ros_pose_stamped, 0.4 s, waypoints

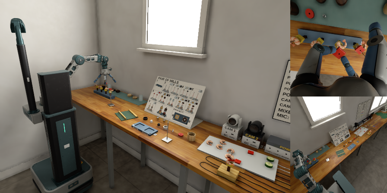R 70 -625 1017, 0 0 -100, -80 60 0, 27, tips 0 -23 157, 112 0 148, 0 23 157, -117 0 145. Base. Camera -1651 532 1558, 65 -69 -33, -72 -69 2
pose: {position: {x: 0.0698, y: -0.6248, z: 1.0174}, orientation: {x: -0.447, y: 0.895, z: 0.000, w: 0.003}}
gripper: {position: 0.0272}
thumb: {thumb_x: 0.0000, thumb_y: -0.0232, thumb_z: 0.1572}
index: {index_x: 0.1119, index_y: 0.0000, index_z: 0.1475}
middle: {middle_x: 0.0000, middle_y: 0.0230, middle_z: 0.1572}
ring: {ring_x: -0.1165, ring_y: 0.0000, ring_z: 0.1447}
base: {forward: 0.0000, left: 0.0000, turn_left: 0.000}

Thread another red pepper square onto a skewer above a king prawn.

pose: {position: {x: 0.0699, y: -0.6245, z: 0.9778}, orientation: {x: -0.449, y: 0.893, z: 0.000, w: -0.002}}
gripper: {position: 0.0128}
thumb: {thumb_x: 0.0000, thumb_y: -0.0203, thumb_z: 0.1555}
middle: {middle_x: 0.0000, middle_y: 0.0195, middle_z: 0.1564}
ring: {ring_x: -0.1166, ring_y: 0.0000, ring_z: 0.1450}
base: {forward: 0.0004, left: 0.0000, turn_left: 0.000}
